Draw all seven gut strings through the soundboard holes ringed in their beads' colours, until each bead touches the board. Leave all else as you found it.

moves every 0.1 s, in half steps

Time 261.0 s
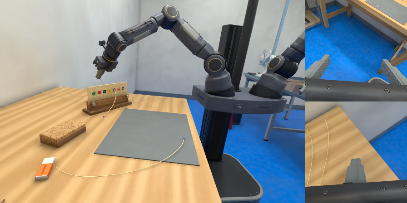C518 R430546479447577535557502582000e520464496 L662536405431560461445490583110e716439474

R448500585516496521500
R446502586513496520500
R449502582513496518500e489522520
R451504577512496517500
R459504565508498514500
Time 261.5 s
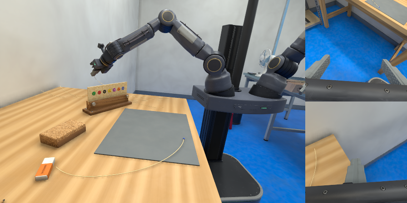C518 R416547501434562542554500584000e517469501 L662536405431561461445490583110e716439474

R469502549507498510500
R485498524
R497496508502500504500
hold
hold
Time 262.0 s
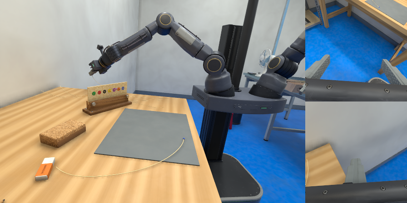C518 R412547508431557544553500585000e516471502 L662536405431560461445490583110e716439474

hold
hold
hold
R502498499
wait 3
R499498507
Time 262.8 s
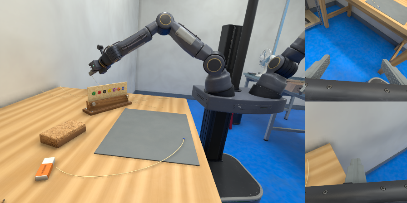C518 R412547508431557544553500585000e516471502 L662536405431560461445490583110e716439474

R494498511
R491498515
R493498514
R493498514
R493498514
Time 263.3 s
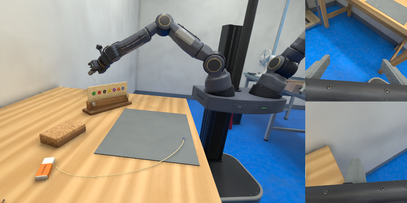C518 R409547511431557544553500585000e515473503 L662536405431560461445490583110e716439474

R493498514
R495498513
R497498508
R500498504
hold
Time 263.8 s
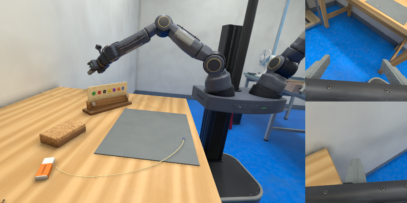C518 R408547513431557544553500585000e514474503 L662536405431560461445490583110e716439474

hold
R500498504
R497498508
hold
hold
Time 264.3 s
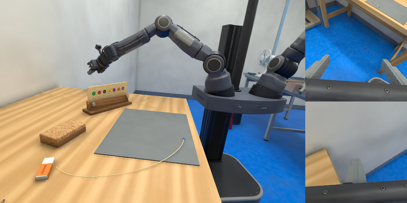C518 R407547514431557544553500585000e514474504 L662536405431560461445490583110e716439474

hold
R499498503
hold
R499498503
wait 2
R503498501500500500515
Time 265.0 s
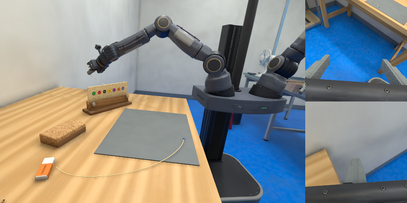C518 R407547515431557544553500585000e514475504 L662536405431560461445490583110e716439474

hold
hold
hold
R501498502
hold
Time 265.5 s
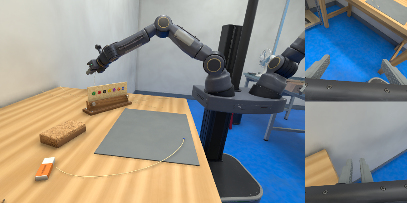C518 R407547515431557544553500585015e514475504 L662536405431560461445490583110e716439474

R501494502
R497472508
R496446511e513476494
R504430498500496500500e522458481
R515428474500492500500e529446467
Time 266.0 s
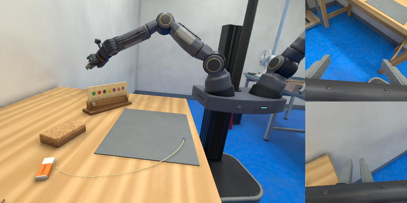C518 R406538515430557543552500585015e517469502 L662536405431560461445490583110e716439474

R531452442500488500500e532444459
R545478419500486500500
R552492406500486500500
R553494404500484500500
R553494404500484500500
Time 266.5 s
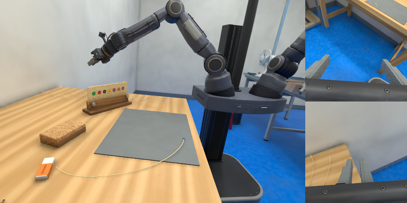C518 R418531494425557533541500591015e526456492 L662536405431561461445490583110e716439474

R551496405500486500500e526474480
R552496402500484500500e523480483
R551496409499484498500e521482484
R551498405497484499500e516484482
R551500405500486500500e511488482
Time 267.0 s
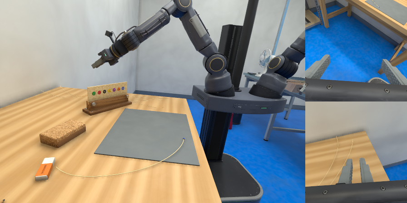C518 R431530467421557522527501596015e532450486 L662536405431560461445490583110e716439474

R551502405500484500500e510494482
R552502406500484500500e506498484
R552502406500486500500
R552504406500484500500
R550508407500484500500
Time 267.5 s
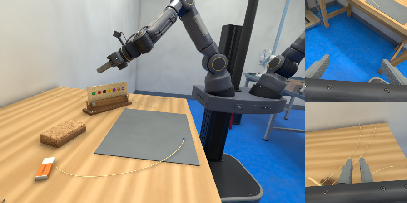C518 R445532440418557510512500599015e533449481 L662536404431561461445490583110e716439474

R552508406500484500500
R550508407500484500500e482518480
R551510405500484500500e477522478
R550512407500486500500
R550512407497486499500
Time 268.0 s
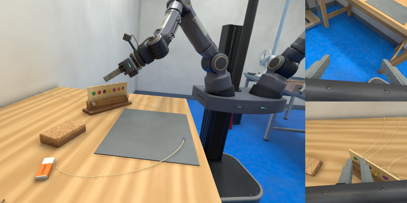C518 R459535414418557498498500600015e528454474 L662536404431560461445490583110e716439474

R551514405498484501500
R551514405500484500500e478534457
R551516409500484500500e480538456
R551516409500484500500e484538450
R552520406500484500500e488540444
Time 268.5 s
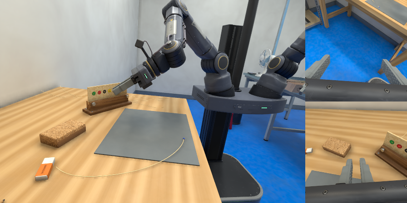C518 R473540387419557486483500599015e523464461 L662536405431561461445490583110e716439474

R550520407498484501500e493542442
R550522407498484501500e497544440
R551520409500484500500e502544440
R552522406500484500500e507546438
R550524407498484501500e512548438
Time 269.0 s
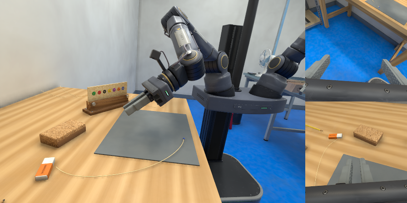C518 R486546361422557474469500595015e523476445 L662536404431561461445490583110e716439474

R551524409498484501500e516548438
R550524412500484500500e522548437
R549526414500486500500e526550440
R545532420498486501500e527552444
R530536449498490501500
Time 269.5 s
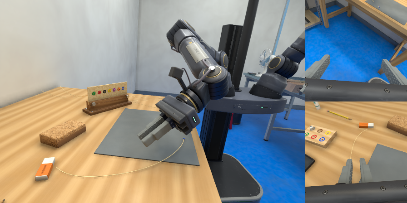C518 R499554336426557464456500590015e529489428 L662536404431561461445490583110e716439474

R513538479
R505524496
R500506500
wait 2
R502498504
hold
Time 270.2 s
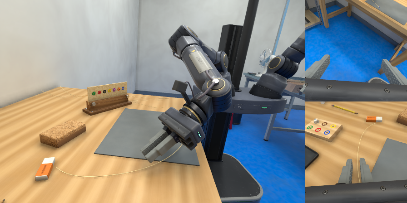C518 R501560333427557462454500589015e530493425 L662536405431560461445490583110e716439474

R496504502
R489516496
R487526495
R493524499
R498518501
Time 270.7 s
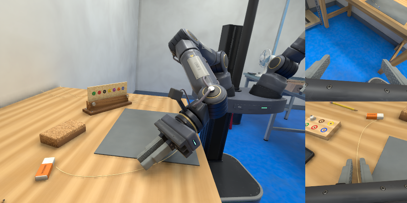C518 R499565332427557463455500589015e531497424 L662536404431561461445490583110e716439474

R501510502
R503504501
hold
hold
R501498502500500500485
hold
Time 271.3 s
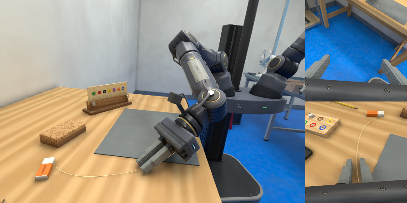C518 R499567332427557463455500589015e531498423 L662536405431560461445490583110e716439474

hold
hold
hold
hold
R502488510500496500500e491494509
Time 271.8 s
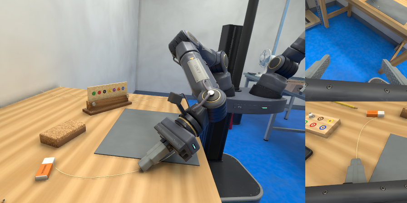C518 R499567332427557463455500589000e531498423 L662536404431560461445490583110e716439474

R506472524500492500500e480472529
R511462543501486497500e472450545
R517468562503480497500e468438560
R522478578503474497500e467432574
R523492586503472497500e470440579
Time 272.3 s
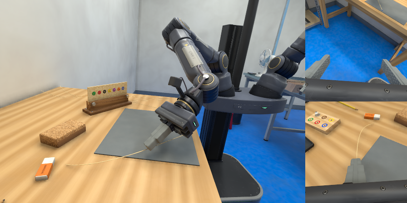C518 R502560345434559453441500581000e523484437 L662536405430560461445490583110e716439474

R524498592504470498500e475444581
R526500591504470498500e481448581
R527500593503468497500
R524502592503468497500
R525506590505470496500
